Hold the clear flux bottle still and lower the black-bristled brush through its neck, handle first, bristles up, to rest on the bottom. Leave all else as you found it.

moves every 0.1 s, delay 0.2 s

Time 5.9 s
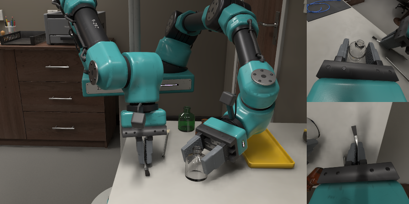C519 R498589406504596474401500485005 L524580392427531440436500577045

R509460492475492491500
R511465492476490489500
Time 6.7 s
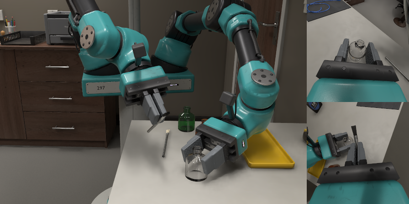C519 R506562400538562431409511460005 L524580392427531440436500577045

R514482495482483483500
R515484495482482483500
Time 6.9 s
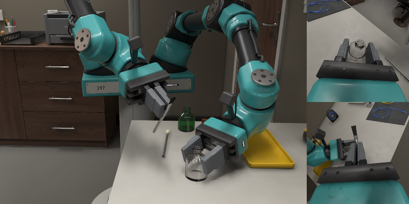C519 R509556398555540427417516446005 L524580392427531440436500577045

R516486495481482483500
R515488496481481484500
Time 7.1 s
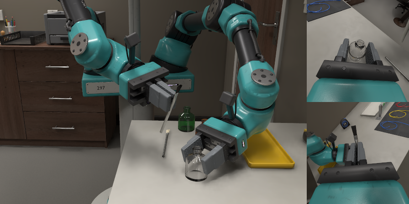C519 R512551397568523431427518434005 L524580392427531439436500577045

R515492496481481486500
R515495496482483488500
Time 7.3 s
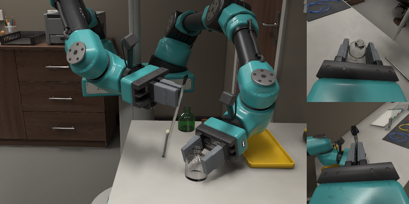C519 R515549396577509437436517425005 L524580392427531439436500577045

R514499496486488492500
R512503496491493495500
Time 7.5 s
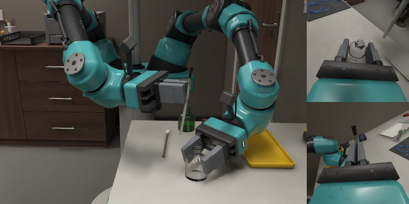C519 R519546396587488452453510412005 L524580392427531439436500577045

R508502497495497498500
hold
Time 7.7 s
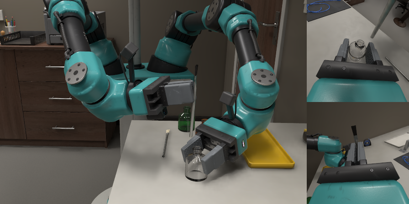C519 R522546395590477463463503407005 L524580392427531439436500577045

hold
hold
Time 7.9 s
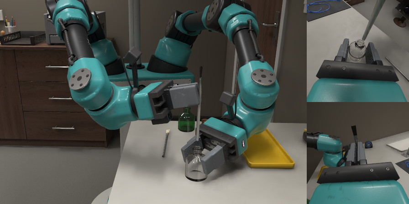C519 R524546394591474467465500406005 L524580392427531440436500577045

R500504500
R500509500
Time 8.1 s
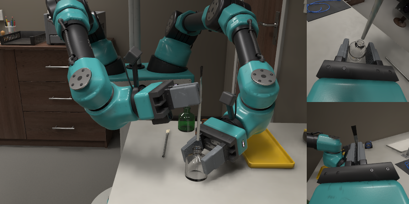C519 R524546394591474467465500406005 L524580392427531440436500577045

R500512500
R500513500
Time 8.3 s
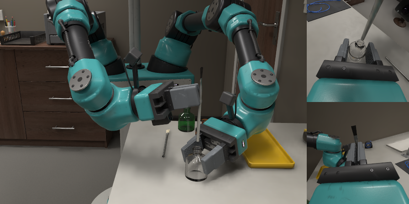C519 R524547394591474466465500406005 L524580392427531439436500577045

R500515500
R501517499501500501500
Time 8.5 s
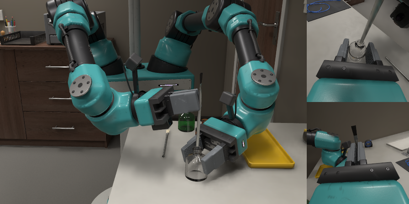C519 R524549394591474466465500406005 L524580392427531439436500577045

R502520499502500503500
R503522499502500505500
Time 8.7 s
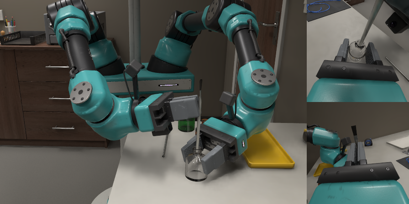C519 R524553394591475466465500406005 L524580392427531439436500577045

R502521499502500506500
R501519499502500506500
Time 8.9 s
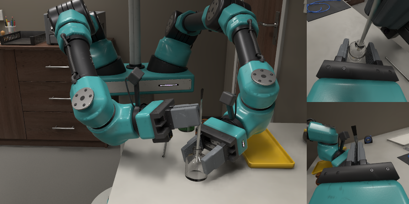C519 R525558394591478466465500406005 L524580392427531439436500577045

R500513499
R500507500
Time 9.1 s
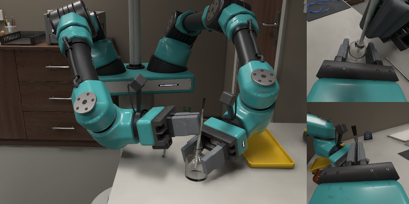C519 R525563394592482466465500406005 L524580392427531439436500577045

R500503500
hold
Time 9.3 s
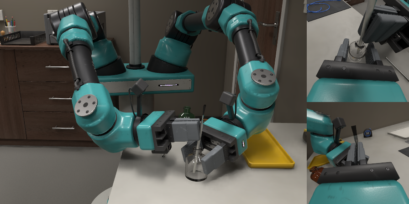C519 R525565394593484466466500406005 L524580392427531440436500577045

hold
R500500500500500500513
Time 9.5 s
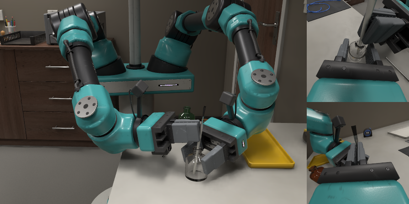C519 R525565394593484466465500406005 L524580392427531440436500577045

hold
hold
hold
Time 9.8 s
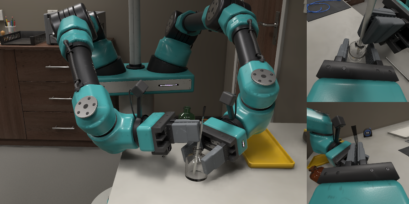C519 R525565394593484466465500406005 L524580392427531440436500577045

R499500500 L500500500500500500524
R493498503
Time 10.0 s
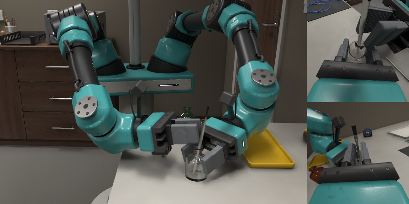C519 R525565394593484466465500406017 L524580392427531440436500577045

R485495506
R478489507
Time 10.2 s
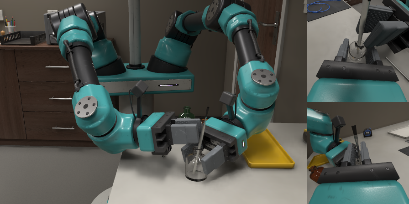C519 R525565394593484466465500406018 L524580392427531440436500577048

R475486509500500500522 L501499501
R474481510 L508495507
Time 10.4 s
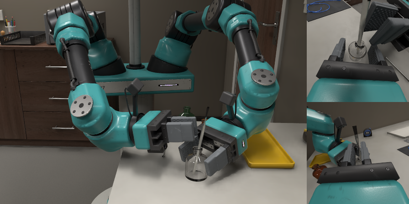C519 R523565395593484466465500406018 L524580392427531440436500577061

R475479510 L517491513
R480479508 L524485519
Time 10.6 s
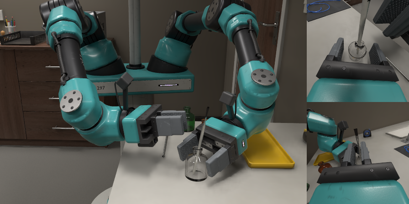C519 R518562396593484466465500406018 L524580392427531440436500577069

R485483506 L526479522
R491490504 L525476520
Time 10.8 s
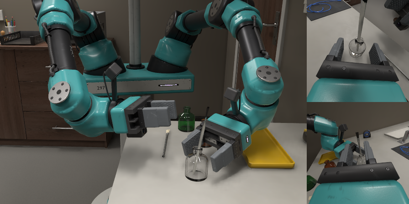C519 R511557399592484465465500406036 L528578395427531439436500577069

L519479515
R500500500 L510487508
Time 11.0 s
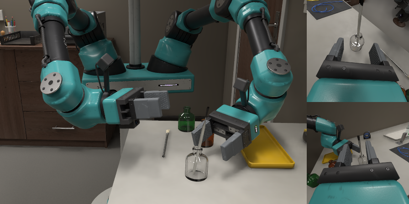C519 R508553401592484465465500406040 L534573400427531439436500577069

hold
hold
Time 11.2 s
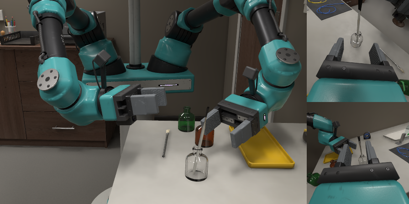C519 R507552401593484466465500406040 L538569403427531439436500577069

hold
L500500500
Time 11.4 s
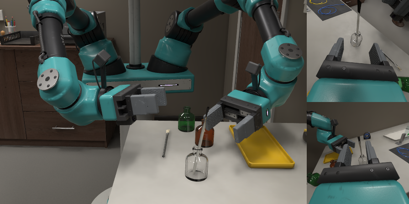C519 R507552401593484466465500406040 L539568404427531439436500577069

hold
hold
